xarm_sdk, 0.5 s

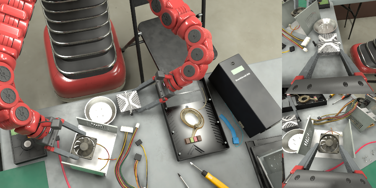R 725 -111 58, 32 60 -73, 88 -47 0, 69. L 606 128 17, 0 -74 -67, -100 0 0, 68. Camera 962 -63 991, -36 19 -91, 27 96 10
right.set_servo_cartesian([725.2, -111.2, 58.0, -180.0, -43.1, 62.1])
right.set_gripper_position(735)
left.set_servo_cartesian([605.7, 127.8, 17.3, -179.6, -48.0, -90.3])
left.set_gripper_position(721)

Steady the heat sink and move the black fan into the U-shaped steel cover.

right.set_servo_cartesian([721.8, -109.4, 18.1, -179.9, -43.0, 62.1])
right.set_gripper_position(652)
left.set_servo_cartesian([605.7, 127.9, 17.0, -179.7, -47.9, -90.3])
left.set_gripper_position(635)
